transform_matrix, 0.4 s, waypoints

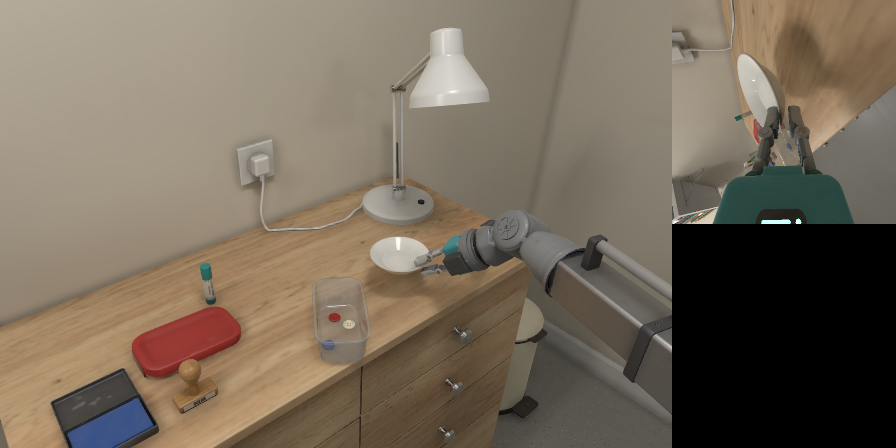R 546 -718 976, 70 -36 -62, -56 25 -79, 10. Camera 601 68 1549, 11 -84 -53, -99 -13 -1
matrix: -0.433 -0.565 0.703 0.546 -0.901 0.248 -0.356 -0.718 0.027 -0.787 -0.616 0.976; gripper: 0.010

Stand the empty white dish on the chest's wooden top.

matrix: -0.433 -0.561 0.706 0.547 -0.901 0.245 -0.358 -0.718 0.028 -0.791 -0.611 0.929; gripper: 0.000
